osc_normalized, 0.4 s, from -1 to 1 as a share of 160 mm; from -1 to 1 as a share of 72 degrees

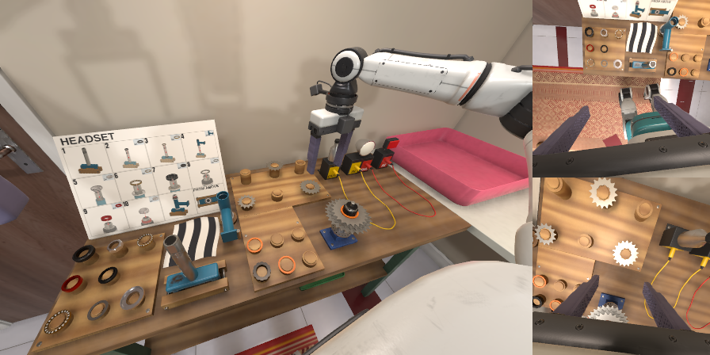R 456 -399 156, -1 0 -100, -8 -100 0, 88. L 304 154 384, 0 0 -100, 0 -100 0, 128. Base. Camera 146 -39 474, 68 -35 -64, -46 -89 0

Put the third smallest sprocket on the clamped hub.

[0.266, -0.054, -0.390, 0.000, 0.002, 0.028, -0.37, 0.000, 0.000, 0.000, 0.000, 0.000, 0.000, -1.00, 0.000, 0.000, 0.000]
